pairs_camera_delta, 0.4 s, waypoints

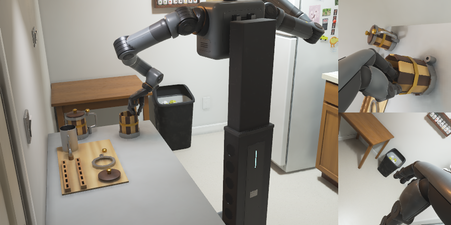R 537 -528 2165, 3 94 34, -49 -28 82, 96, tips 17 -13 122, 29 106 123, 6 107 125, -18 107 121. L -175 3 1937, 0 100 -7, 100 -1 -9, 0, tips 17 -39 123, 24 -56 125, 6 -55 124, -14 -43 57. Base. Camera 1603, -3 -94 -34

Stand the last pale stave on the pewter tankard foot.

R: position x=+0 y=+0 z=+0 | L: position x=+0 y=+8 z=+2 thumb thumb_x=+3 thumb_y=-16 thumb_z=-6 index index_x=-1 index_y=+9 index_z=-3 middle middle_x=+0 middle_y=+7 middle_z=-3 ring ring_x=+0 ring_y=+0 ring_z=+0 | base forward=+0 left=+0 turn_left=+0.0
